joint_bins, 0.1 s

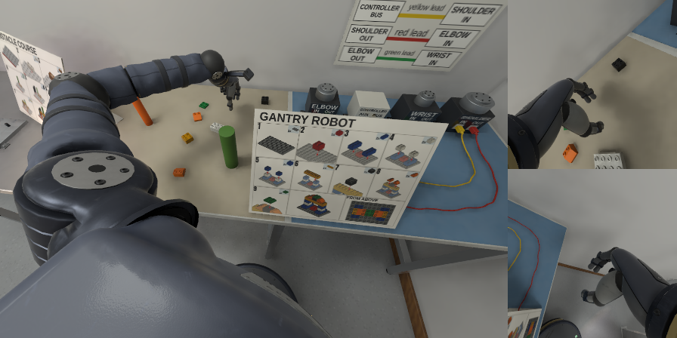R joints 132 38 -114 105 96 -114 132, 484 -259 327, -2 -1 -100, 20 -98 1, 46, tips 15 16 124, 23 77 125, 6 77 126, -10 40 66, -22 39 60. L joints 57 73 -65 93 53 -58 52, 568 489 74, 0 -1 -100, -91 -42 1, 50, tips 14 -15 125, 24 -79 125, 6 -79 126, -10 -40 66, -21 -39 59. Torso joints 720. Base. Head 37 56. Camera 107 43 557, 44 33 -83, 60 -80 0

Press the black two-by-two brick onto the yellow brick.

128 128 128 128 128 128 128 123 128 128 128 128 128 128 128 128 128 128 128 128 128 128 128 139 110 122 107 124 126 128 133 128 128 128 128 128 128 128 128 128 128 128 128 128 128 128 129 128 128 128 128 128
